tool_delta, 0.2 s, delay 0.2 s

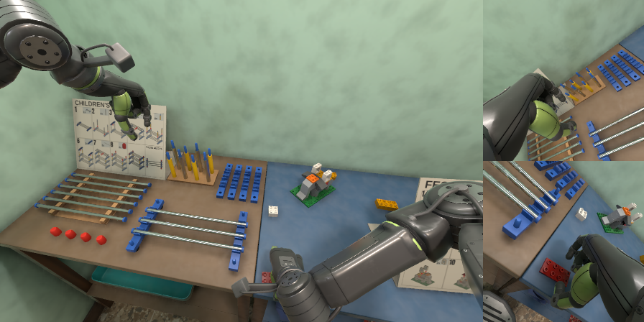R 89 571 198, -1 100 -1, 8 1 100, 28, tips 16 17 107, 16 76 108, 6 43 74, -10 40 66, -21 39 60. L -233 234 393, 0 100 0, -17 0 -99, 25, tips 15 -19 125, 15 -75 125, 6 -44 74, -10 -40 67, -21 -39 59. Base. Camera 597, 0 65 76, 100 0 0

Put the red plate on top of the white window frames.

R500500526500500500499t501501500i500500500m500500500l500500500 L499500500500500500501t500500500i501500500m500500500r500500500l500500500 B500500500
